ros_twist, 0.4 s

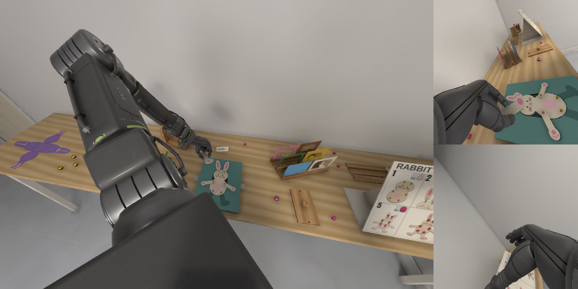R 540 -279 547, 75 63 -21, 65 -76 5, 81, tips 13 -10 103, 18 89 104, 3 90 105, -11 90 102, -24 88 86. L 295 458 138, -5 -23 -97, -98 19 0, 5, tips 13 -28 104, 13 -54 105, 6 -38 53, -9 -35 47, -18 -34 43. Base. Head 56 46. Camera 97 67 670, 39 58 -72, 83 -56 0

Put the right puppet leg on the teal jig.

right_twist: {linear: {x: 0.000, y: -0.001, z: 0.000}, angular: {x: 0.00, y: 0.00, z: 0.00}}
right_gripper: {position: 0.081}
right_thumb: {thumb_x: 0.000, thumb_y: 0.000, thumb_z: 0.000}
right_index: {index_x: 0.000, index_y: 0.000, index_z: 0.000}
right_middle: {middle_x: 0.000, middle_y: 0.000, middle_z: 0.000}
right_ring: {ring_x: 0.000, ring_y: 0.000, ring_z: 0.000}
right_little: {little_x: 0.000, little_y: 0.000, little_z: 0.000}
left_twist: {linear: {x: -0.023, y: -0.245, z: -0.061}, angular: {x: 0.00, y: -0.02, z: -0.35}}
left_gripper: {position: 0.000}
left_thumb: {thumb_x: 0.000, thumb_y: 0.000, thumb_z: 0.000}
left_index: {index_x: 0.000, index_y: 0.000, index_z: 0.000}
left_middle: {middle_x: 0.000, middle_y: 0.000, middle_z: 0.000}
left_ring: {ring_x: 0.000, ring_y: 0.000, ring_z: 0.000}
left_little: {little_x: 0.000, little_y: 0.000, little_z: 0.000}
cmd_vel: {linear: {x: 0.000, y: 0.000}, angular: {z: 0.000}}
head: {pan: 0.00, tilt: 0.00}
